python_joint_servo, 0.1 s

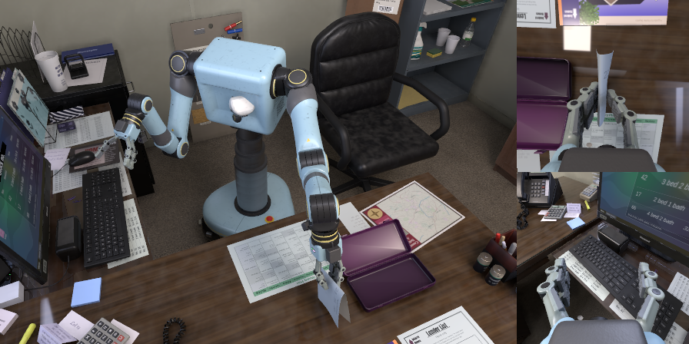R joints 34 -1 137 -1 -101 -1, 564 -240 165, 87 0 -50, 0 -100 1, 104. L joints 77 27 49 3 -101 23, 685 553 107, 23 24 -94, 71 -70 0, 13. Torso joints 248. Camera 1236 616 999, -67 -31 -68, -40 92 -2
right.servo_j([0.599, -0.011, 2.386, -0.010, -1.764, -0.014])
right.gripper.move(0.104)
left.servo_j([1.345, 0.465, 0.864, 0.048, -1.763, 0.406])
left.gripper.move(0.013)
torso.move(0.248)

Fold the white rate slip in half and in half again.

right.servo_j([0.599, -0.012, 2.386, -0.012, -1.764, -0.015])
left.servo_j([1.348, 0.473, 0.855, 0.051, -1.755, 0.397])
left.gripper.move(0.008)
